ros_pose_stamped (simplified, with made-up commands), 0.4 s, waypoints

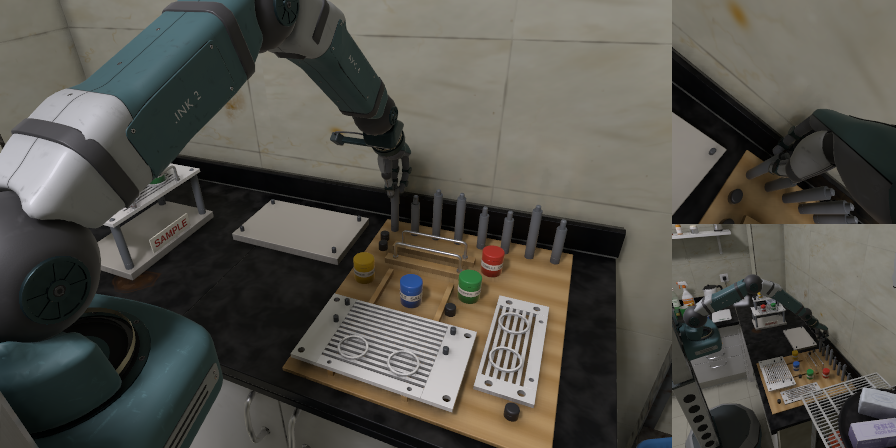R 749 -180 115, 0 0 -100, 96 -27 0, 9, tips 15 35 125, 22 60 126, 3 59 125. Base. Camera -147 -313 601, 81 24 -53, 25 -97 -6
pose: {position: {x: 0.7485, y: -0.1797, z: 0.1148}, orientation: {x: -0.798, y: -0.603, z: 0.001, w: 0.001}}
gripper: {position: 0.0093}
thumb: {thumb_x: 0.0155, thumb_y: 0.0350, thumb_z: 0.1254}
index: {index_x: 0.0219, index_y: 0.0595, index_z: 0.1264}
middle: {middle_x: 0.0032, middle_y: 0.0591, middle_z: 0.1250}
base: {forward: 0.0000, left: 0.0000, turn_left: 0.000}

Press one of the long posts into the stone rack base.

pose: {position: {x: 0.7486, y: -0.1798, z: 0.1170}, orientation: {x: -0.798, y: -0.602, z: 0.001, w: 0.000}}
gripper: {position: 0.0000}
thumb: {thumb_x: 0.0136, thumb_y: 0.0484, thumb_z: 0.1213}
index: {index_x: 0.0211, index_y: 0.0548, index_z: 0.1248}
middle: {middle_x: 0.0039, middle_y: 0.0531, middle_z: 0.1225}
